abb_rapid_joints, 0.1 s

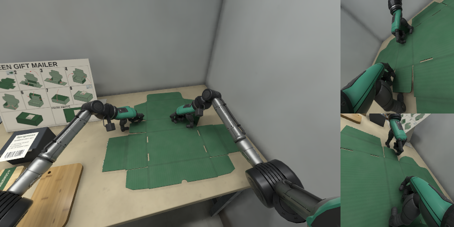R joints 36 18 -15 77 52 -81 -42, 557 -155 0, -9 5 -99, 58 81 -1, 31, tips 16 15 108, 16 79 108, 6 44 74, -10 40 66, -21 39 60. L joints 45 24 -38 74 66 -60 -44, 590 80 5, 13 -8 -99, -45 88 -13, 32, tips 16 -14 108, 16 -79 109, 6 -44 74, -10 -40 66, -21 -39 60. Torso joints 293. Base. Head -10 38. Camera 118 -15 504, 72 -14 -68, -17 -99 1
T_ROB_R: MoveAbsJ [36.0,17.6,-14.5,76.6,52.1,-80.8,-41.6], vmax, fine, tool0;
T_ROB_R: g_MoveTo 31.2;
T_ROB_R: Set_thumb [15.8,14.9,107.7];
T_ROB_R: Set_index [15.7,78.8,108.4];
T_ROB_R: Set_middle [6.1,43.5,74.2];
T_ROB_R: Set_ring [-9.8,40.4,66.0];
T_ROB_R: Set_little [-21.2,39.5,59.7];
T_ROB_L: MoveAbsJ [44.8,23.6,-38.1,74.0,66.2,-59.5,-44.3], vmax, fine, tool0;
T_ROB_L: g_MoveTo 32.1;
T_ROB_L: Set_thumb [16.1,-14.2,108.2];
T_ROB_L: Set_index [15.5,-79.0,109.0];
T_ROB_L: Set_middle [6.1,-43.6,74.4];
T_ROB_L: Set_ring [-9.7,-39.9,66.2];
T_ROB_L: Set_little [-21.4,-39.2,59.7];
Set_torso [293.0];
Set_base [0.0,0.0,0.0];
Set_head [-9.9,38.4];

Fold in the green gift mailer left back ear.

T_ROB_R: MoveAbsJ [35.9,17.2,-14.9,74.2,52.3,-79.3,-43.5], vmax, fine, tool0;
T_ROB_R: g_MoveTo 31.8;
T_ROB_R: Set_thumb [15.4,14.6,108.6];
T_ROB_R: Set_index [15.2,79.4,109.2];
T_ROB_R: Set_middle [6.0,43.5,73.5];
T_ROB_R: Set_little [-21.0,39.5,59.8];
T_ROB_L: MoveAbsJ [44.8,22.8,-38.4,72.0,66.2,-58.8,-45.4], vmax, fine, tool0;
T_ROB_L: g_MoveTo 32.3;
T_ROB_L: Set_thumb [15.9,-14.5,109.0];
T_ROB_L: Set_index [15.4,-78.6,109.4];
T_ROB_L: Set_middle [6.1,-43.6,74.5];
T_ROB_L: Set_little [-21.3,-39.3,59.8];
Set_base [0.0,0.1,0.0];
Set_head [-10.0,38.3];
